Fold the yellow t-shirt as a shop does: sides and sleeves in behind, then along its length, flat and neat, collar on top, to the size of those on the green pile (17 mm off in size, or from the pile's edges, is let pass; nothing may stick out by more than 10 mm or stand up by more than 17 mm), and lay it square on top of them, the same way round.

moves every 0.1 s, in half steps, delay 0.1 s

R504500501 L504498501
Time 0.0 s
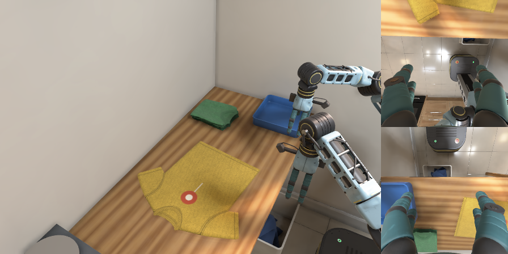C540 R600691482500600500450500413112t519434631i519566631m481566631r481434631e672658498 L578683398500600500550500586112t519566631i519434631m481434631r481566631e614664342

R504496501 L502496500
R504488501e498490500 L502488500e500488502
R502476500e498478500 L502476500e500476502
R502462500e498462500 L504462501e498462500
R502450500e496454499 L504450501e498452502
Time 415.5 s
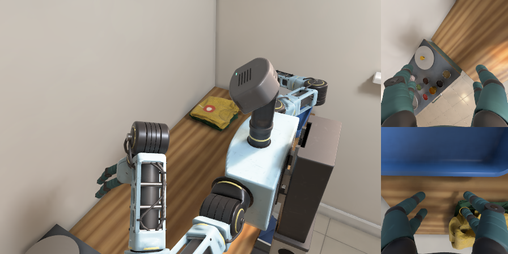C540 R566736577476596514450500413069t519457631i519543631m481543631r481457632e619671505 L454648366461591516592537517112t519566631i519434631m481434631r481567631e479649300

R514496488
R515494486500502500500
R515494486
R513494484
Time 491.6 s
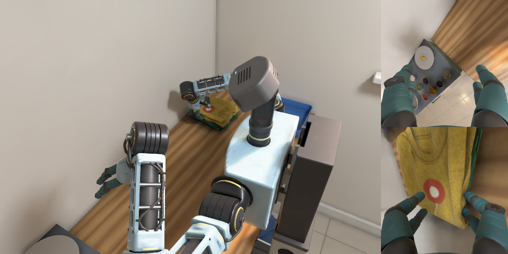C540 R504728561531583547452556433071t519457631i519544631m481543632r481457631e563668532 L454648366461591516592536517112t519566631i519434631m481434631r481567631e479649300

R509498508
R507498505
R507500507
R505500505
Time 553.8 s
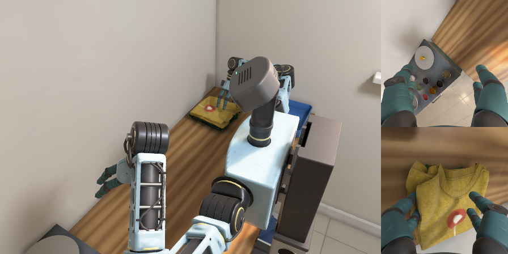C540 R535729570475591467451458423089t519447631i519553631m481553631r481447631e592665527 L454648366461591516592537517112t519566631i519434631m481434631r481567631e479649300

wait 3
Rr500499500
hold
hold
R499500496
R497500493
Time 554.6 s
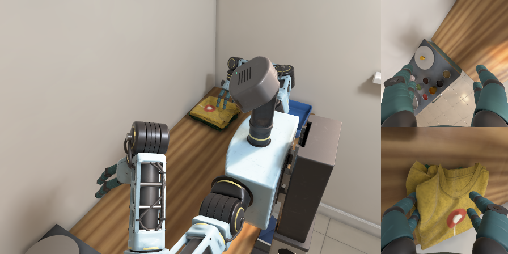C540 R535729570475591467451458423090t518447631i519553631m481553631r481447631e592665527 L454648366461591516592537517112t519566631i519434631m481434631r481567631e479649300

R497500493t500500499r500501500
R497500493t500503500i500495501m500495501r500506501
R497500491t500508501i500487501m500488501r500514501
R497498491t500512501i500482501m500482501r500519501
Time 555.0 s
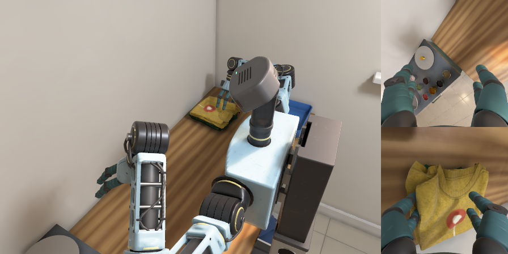C540 R535729570475591467451459423088t518447631i519551632m481551632r481447631e592665527 L454648366461591516592537517112t519566631i519434631m481434631r481567631e479649300

R497498491t500508501i500488500m500489500r500513501
R497498493t500505500r500507500
R497498493t500504499i500497499m500497499r500504499
R497498493i500499499m500499499
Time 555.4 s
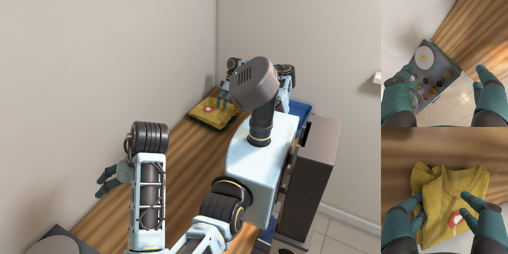C540 R534729569475591466451458423064t518457632i519537632m481538632r481461632e593665527 L454648366461591516592537517112t519566631i519434631m481434631r481567631e479649300

R499498494t500504499i500499499m500499499
R499498494t500503499i500498499m500498499r500502499
R499498494t500503500r500502500
R499498494
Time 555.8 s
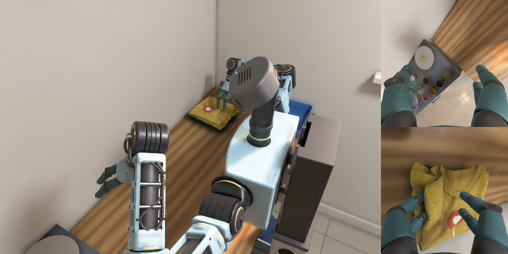C540 R534729568475591466451458423058t518462631i519535631m481536631r481464631e593665526 L454648366461591516592537517112t519566631i519434631m481434631r481567631e479649300

Rt500502500i500499500m500499500r500502500
Rm500499500
hold
Rt500501500i500499500m500499500
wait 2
R502496500
R502492502i500501500
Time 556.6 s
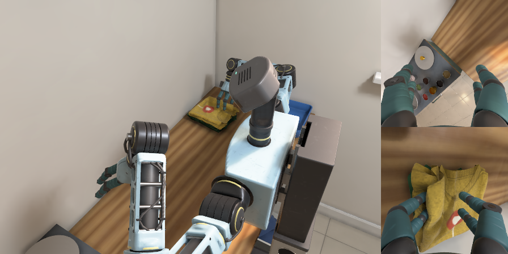C540 R534729568475591466451458423054t518464631i519534631m481534631r481465631e593665526 L454648366461591516592537517112t519566631i519434631m481434631r481567631e479649300

R504488503i500502500m500501500r500499500
R505486505m500502500
R505484505
R507482507
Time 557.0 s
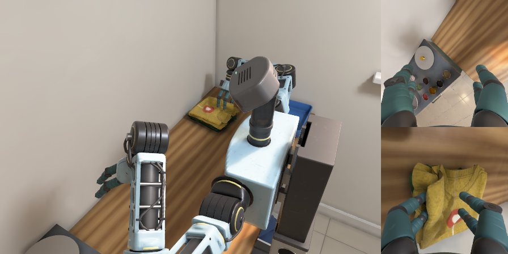C540 R534728568475591466451458423055t518464631i519535631m481535631r481465631e593665526 L454648366461591516592537517112t519566631i519434631m481434631r481567631e479649300

R507480507
R507478507
R507476507
R507476507
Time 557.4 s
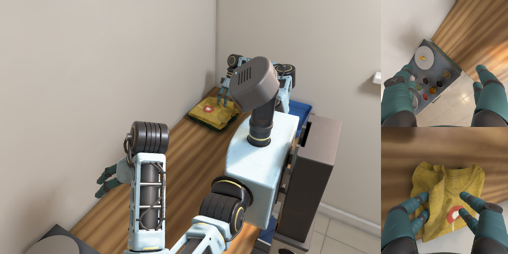C540 R535725570475591466451458423055t518464631i519535631m481536631r481465631e593665526 L454648366461591516592537517112t519566631i519434631m481434631r481567631e479649300

R505476507
R505478505
R503480505
R506480503
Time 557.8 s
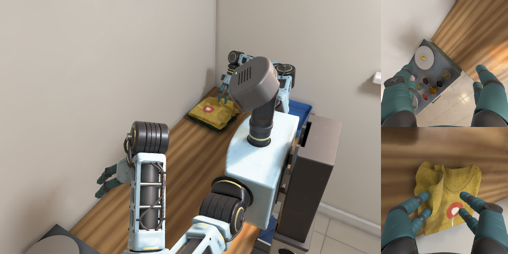C540 R536721571475591466451458423055t518464631i519535631m481536631r481465631e592665527 L454648366461591516592537517112t519566631i519434631m481434631r481567631e479649300

R504484503
R504486503
hold
hold
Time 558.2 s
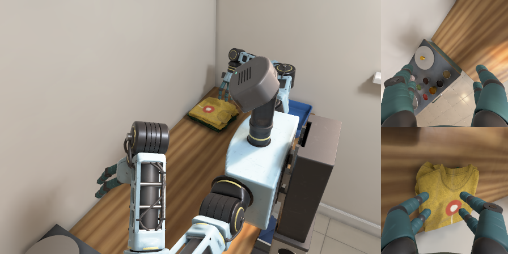C540 R536718572475591466451458423055t518464631i519535631m481536631r481465631e592664527 L454648366461591516592537517112t519566631i519434631m481434631r481567631e479649300

hold
hold
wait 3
R504498501t500488500i500512500m500512500r500488500
R507500505t500478500i500523500m500522500r500477500
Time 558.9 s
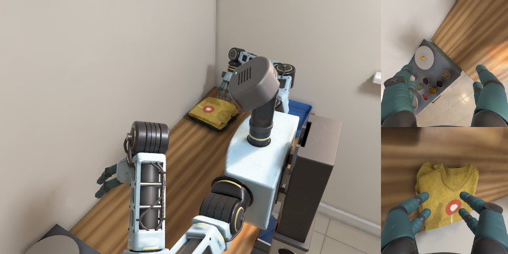C540 R536718572475591466451458423055t518464631i519536631m481536631r481464631e592664527 L454648366461591516592537517112t519566631i519434631m481434631r481567631e479649300

R510500510r500479500
R512502514t500488500i500514500
R513504517
R515506519
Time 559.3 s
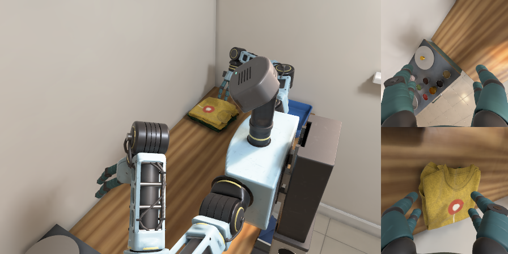C540 R538718575475591466452458423098t518443631i519557631m481557631r481443631e591665527 L454648366461591516592537517112t519566631i519434631m481434631r481567631e479649300

R515508519
R515510519
R513512517
R514514515
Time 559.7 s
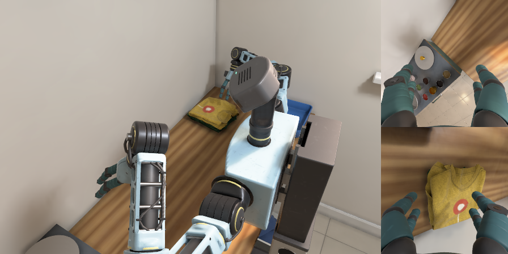C540 R540720578475591466452458423100t518442631i519558631m481558631r481442631e588666528 L454648366461591516592537517112t519566631i519434631m481434631r481567631e479649300

R512516512
R510518510
R509520508
R507522505
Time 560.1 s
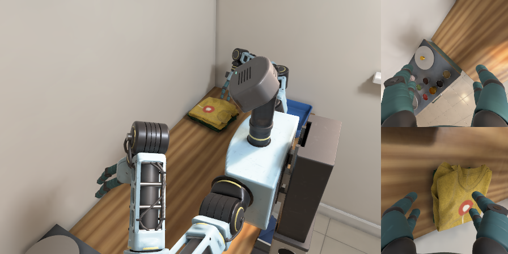C540 R542723581475591466451458423100t518442631i519558631m481558631r481442631e586667529 L454648366461591516592537517112t519566631i519434631m481434631r481567631e479649300

R506522503502500502500
R506522503
R506522501
R504522501500500500500
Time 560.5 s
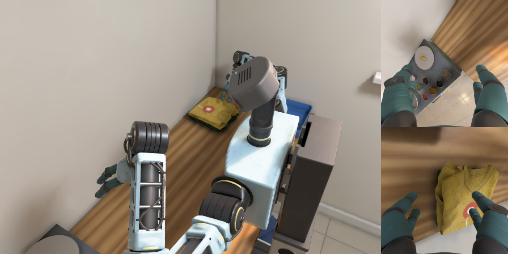C540 R543727581474591466452458423100t518442631i519558631m481558631r481442631e585668529 L454648366461591516592537517112t519566631i519434631m481434631r481567631e479649300

R502518498
R502514498
hold
hold
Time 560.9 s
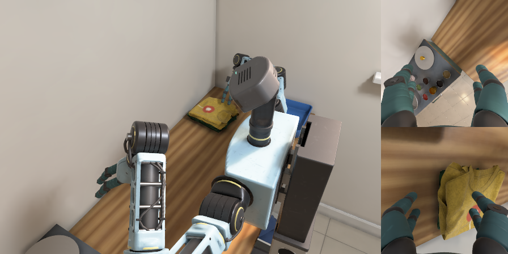C540 R543730582474590466452457423100t518442631i519558631m481558631r481442631e584669529 L454648366461591516592537517112t519566631i519434631m481434631r481567631e479649300

hold
hold
R495502493
R492506488500502500500
R488510486
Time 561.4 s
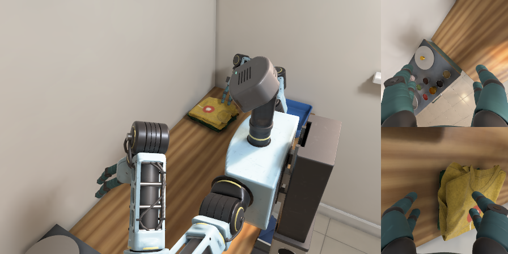C540 R543731581474591466452458423100t518442631i519558631m481558631r481442631e584669529 L454648366461591516592537517112t519566631i519434631m481434631r481567631e479649300

R489510484500504500500
R489510484
R489510484500504500500
R487508483500504500500
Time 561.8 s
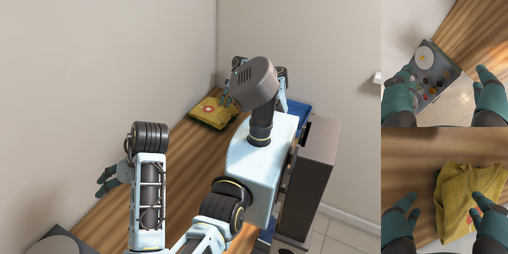C540 R541733579474591467450458424100t518442631i519558631m481558631r481442631e586668529 L454648366461591516592537517112t519566631i519434631m481434631r481567631e479649300

R489506484
R491504484500504500500
R491502482
R491500482
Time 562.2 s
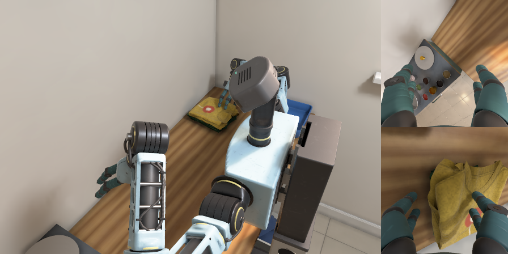C540 R539734577473591467449458425100t518442631i519558631m481558631r481442631e588668528 L454648366461591516592537517112t519566631i519434631m481434631r481567631e479649300

R491500482
R491500482
R491500482
R493498484
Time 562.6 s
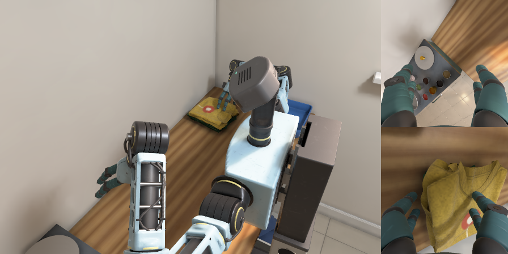C540 R537735574473591467448458426100t518442631i519558631m481558631r481442631e589667528 L454648366461591516592537517112t519566631i519434631m481434631r481567631e479649300

R494498487
R498496489
R499494494
R499490496
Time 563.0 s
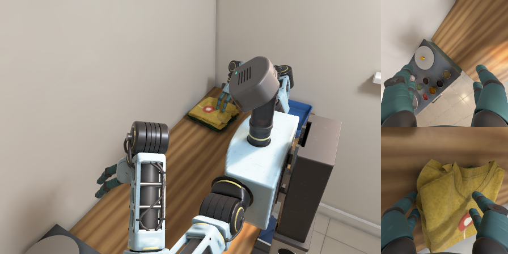C540 R536735572473591467448458426100t518442631i519558631m481558631r481442631e591666527 L454648366461591516592537517112t519566631i519434631m481434631r481567631e479649300

R499486496
R501482496
R501482496
R501484496
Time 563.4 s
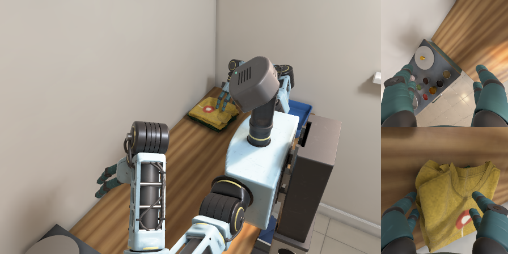C540 R536732572473591467448458426100t518442631i519558631m481558631r481442631e591666527 L454648366461591516592537517112t519566631i519434631m481434631r481567631e479649300

R499484496
R499486496
R497486493
R497488491
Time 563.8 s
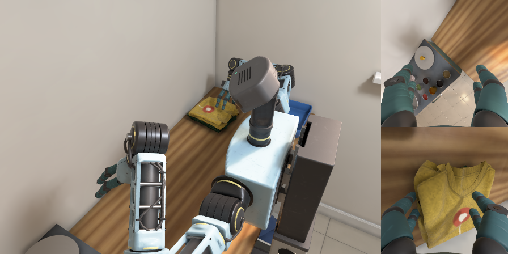C540 R535730571473591467448458426100t518442631i519558631m481558631r481442631e592665527 L454648366461591516592537517112t519566631i519434631m481434631r481567631e479649300

R497490491
R497492491
R497494491
R496494489
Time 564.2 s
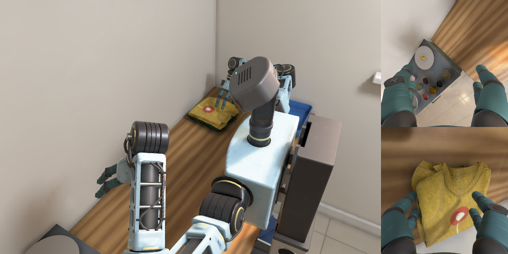C540 R535729570473591467448458426100t518442631i519558631m481558631r481442631e593665526 L454648366461591516592537517112t519566631i519434631m481434631r481567631e479649300

R496496489
R496496489
R498496489
R496496489
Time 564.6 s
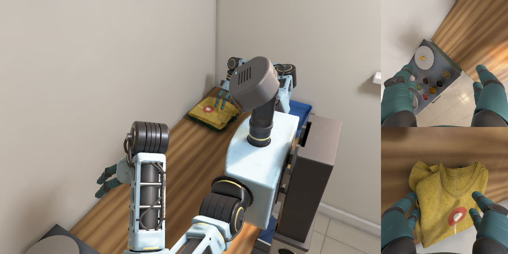C540 R534728569473591467448458426100t518442631i519558631m481558631r481442631e593664526 L454648366461591516592537517112t519566631i519434631m481434631r481567631e479649300

R496496491
R496498489
R498498489
hold
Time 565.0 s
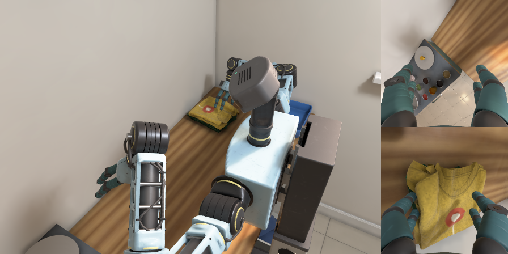C540 R533728567473591467448458426100t518442631i519558631m481558631r481442631e594664526 L454648366461591516592537517112t519566631i519434631m481434631r481567631e479649300

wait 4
R500498498
hold
hold
R502498500
R504498503
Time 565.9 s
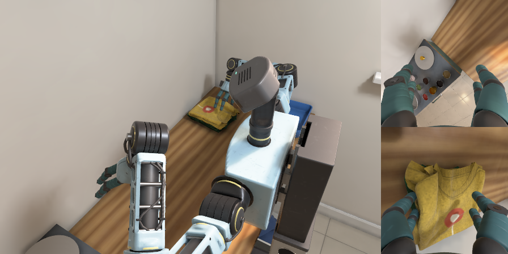C540 R533728567473591467448458426100t518442631i519558631m481558631r481442631e594664526 L454648366461591516592537517112t519566631i519434631m481434631r481567631e479649300

R505498505
R505500505
R507500507
R507500507
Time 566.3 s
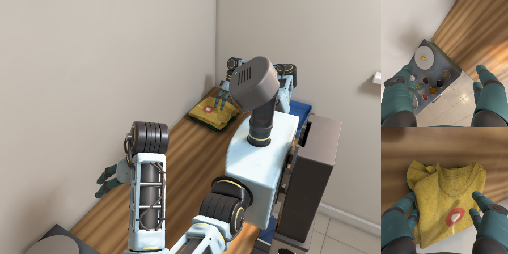C540 R533728568473591467448458426100t518442631i519558631m481558631r481442631e594664526 L454648366461591516592537517112t519566631i519434631m481434631r481567631e479649300

R508500510
R510500512
R510500512
R510500514
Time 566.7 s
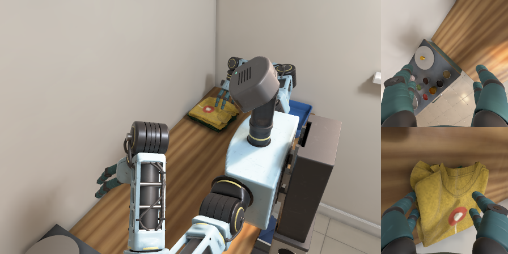C540 R534728570473591467448458426100t518442631i519558631m481558631r481442631e593664526 L454648366461591516592537517112t519566631i519434631m481434631r481567631e479649300

R510500514
R511500516502502500500
R511500516
R511500518
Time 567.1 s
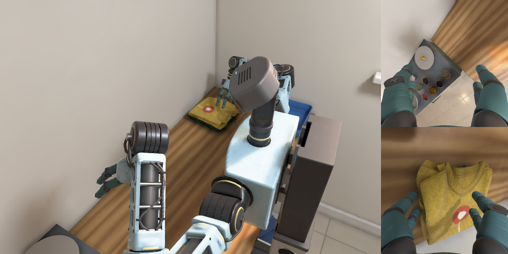C540 R536729572473591467448458426100t518442631i519558631m481558631r481442631e592665527 L454648366461591516592537517112t519566631i519434631m481434631r481567631e479649300

R511500520
R508500522
R506502523
R504502523
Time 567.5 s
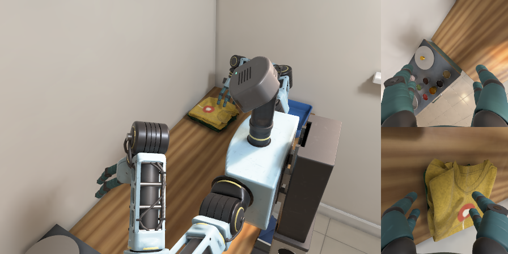C540 R537729576472591468448458426100t518442631i519558631m481558631r481442631e589666528 L454648366461591516592537517112t519566631i519434631m481434631r481567631e479649300

R504502523
R504500521
R505500519
R503500515
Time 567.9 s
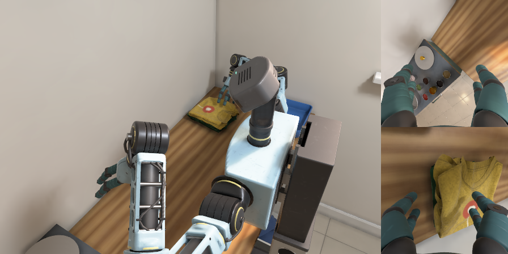C540 R538729580472591468448458426100t518442631i519558631m481558631r481442631e585668529 L454648366461591516592537517112t519566631i519434631m481434631r481567631e479649300

hold
hold
R500498500
hold
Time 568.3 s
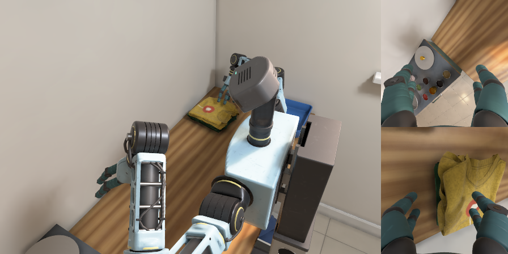C540 R538730582472591468448458426100t518442631i519558631m481558631r481442631e583669530 L454648366461591516592537517112t519566631i519434631m481434631r481567631e479649300

hold
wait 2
R492500501
R483500505
R476502508
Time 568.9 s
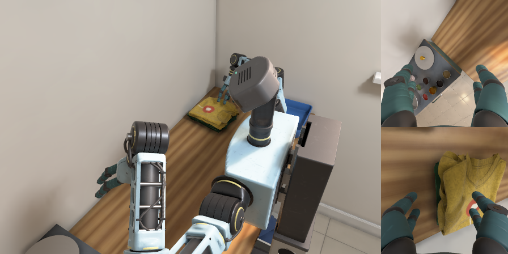C540 R538730583472591468448458426100t518442631i519558631m481558631r481442631e582669530 L454648366461591516592537517112t519566631i519434631m481434631r481567631e479649300

R474502508502500500500
R473502505
R473502505
R473502505502500502500
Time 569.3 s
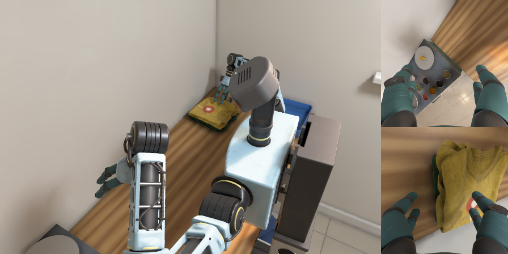C540 R534730584472591468448458426100t518442631i519558631m481558631r481442631e577671531 L454648366461591516592537517112t519566631i519434631m481434631r481567631e479649300

R473502503504500503500
R477502502
R478502500
R480500498502500500500
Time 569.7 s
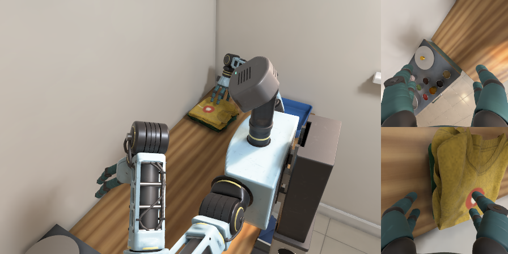C540 R529731585472591469448459425100t518442631i519558631m481558631r481442631e573672531 L454648366461591516592537517112t519566631i519434631m481434631r481567631e479649300

R482500497502500500500
R487500494
R490498490
R492498486
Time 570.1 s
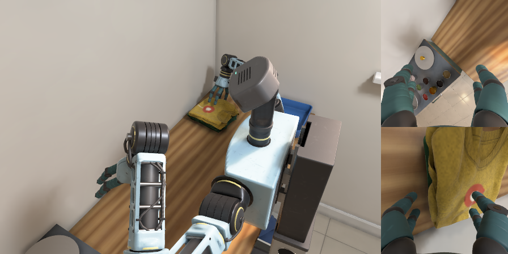C540 R526731585472591470448459425100t518442631i519558631m481558631r481442631e571672531 L454648366461591516592537517112t519566631i519434631m481434631r481567631e479649300

R493498484
R493498484
R493498484
R492498486
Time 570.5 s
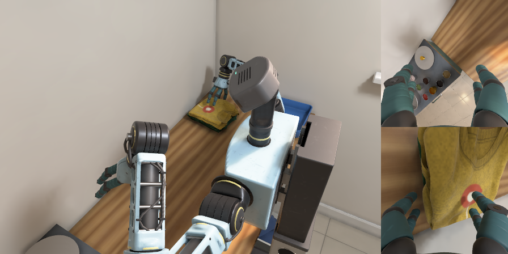C540 R524731583471591470448459425100t518442631i519558631m481558631r481442631e574672531 L454648366461591516592537517112t519566631i519434631m481434631r481567631e479649300

R494496487
R496492489
R497490491
R496488491
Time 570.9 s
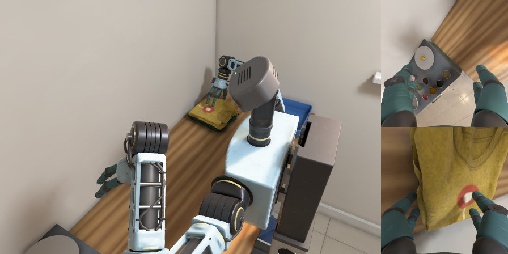C540 R523731581472591470448459425100t518442631i519558631m481558631r481442631e576672531 L454648366461591516592537517112t519566631i519434631m481434631r481567631e479649300

R496488491
R496490491
R497492493
R497492493
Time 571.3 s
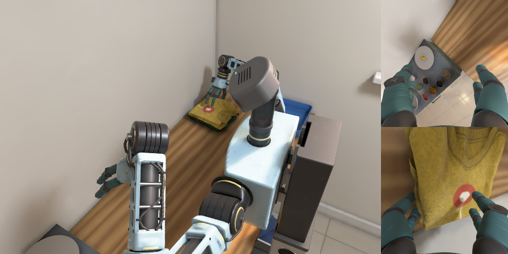C540 R522729580472591470448459425100t518442631i519558631m481558631r481442631e577671531 L454648366461591516592537517112t519566631i519434631m481434631r481567631e479649300

R497494491
R496494491
R496496491
R496496491
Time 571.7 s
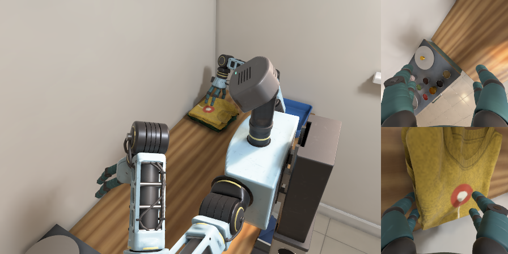C540 R521729579471591470448459425100t518442631i519558631m481558631r481442631e578671531 L454648366461591516592537517112t519566631i519434631m481434631r481567631e479649300

R497496491
R497496491
R497496491
hold
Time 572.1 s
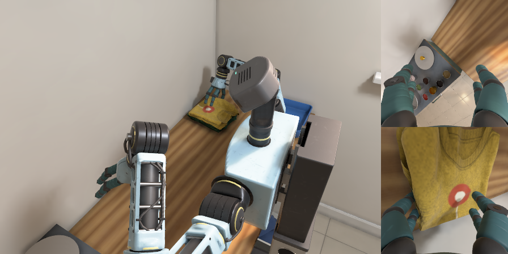C540 R521728578471591470448459425100t518442631i519558631m481558631r481442631e578670531 L454648366461591516592537517112t519566631i519434631m481434631r481567631e479649300

hold
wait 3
R504498501502500500500
R505500505
R507500507
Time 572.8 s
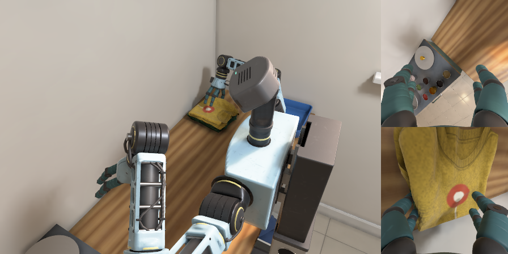C540 R520728577471591470448459425100t518442631i519558631m481558631r481442631e579670531 L454648366461591516592537517112t519566631i519434631m481434631r481567631e479649300

R507500507
R506500509
R508500510e489498504
R508500510e492496501
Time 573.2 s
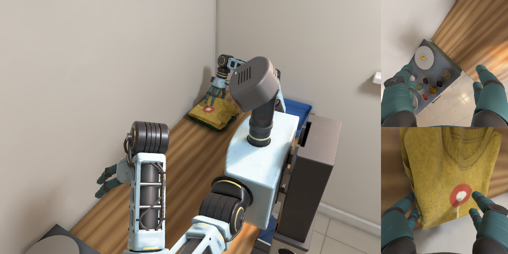C540 R521728579471591471449460424100t518442631i519558631m481558631r481442631e578670531 L454648366461591516592537517112t519566631i519434631m481434631r481567631e479649300

R508500510e492494501
R508498510e487500504
R508498510
R510498510
